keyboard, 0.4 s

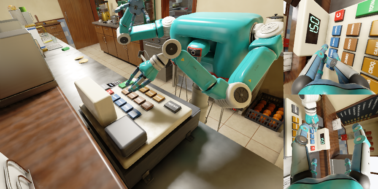R -50 84 719, -20 35 -91, -93 -37 6, 126, tips 0 -73 123, 72 0 123, 0 72 123, -72 0 123. L -73 316 504, -77 63 -6, 3 14 99, 0, tips 0 -21 112, 18 0 131, 0 -25 130, -18 0 131. Camera 1445, -6 59 81, 99 11 0

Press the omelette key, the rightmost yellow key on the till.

L> d3 f5 w89
